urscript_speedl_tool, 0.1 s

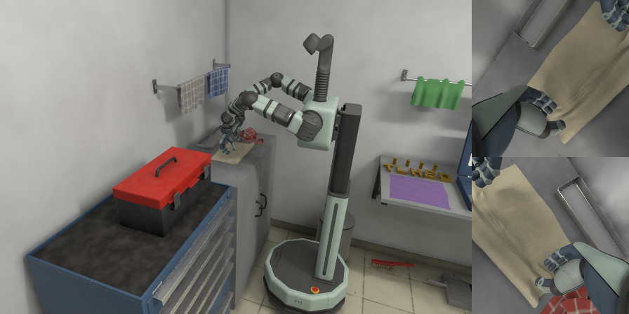R 54 775 1857, 54 82 -20, -77 57 28, 25, tips 13 21 104, 18 58 106, 3 58 105, -10 58 102. L -14 774 1677, 54 82 -21, 76 -58 -29, 24, tips 12 -21 105, 17 -58 105, 3 -58 105, -11 -58 102. Base. Camera 1734, 1 44 90, 100 -2 0

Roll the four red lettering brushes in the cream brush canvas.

speedl(in_tool([0.016, -0.035, 0.063, 0.00, 0.00, 0.00]), a=5) # right
rq_move(177) # right
set_thumb([0.000, 0.000, 0.000]) # right
set_index([0.000, 0.000, 0.000]) # right
set_middle([0.000, 0.000, 0.000]) # right
set_ring([0.000, 0.000, 0.000]) # right
speedl(in_tool([0.024, 0.041, 0.068, 0.00, 0.00, 0.00]), a=5) # left
rq_move(178) # left
set_thumb([0.000, 0.000, 0.000]) # left
set_index([0.000, 0.000, 0.000]) # left
set_middle([0.000, 0.000, 0.000]) # left
set_ring([0.000, 0.000, 0.000]) # left
set_base([0.000, 0.000, 0.00])
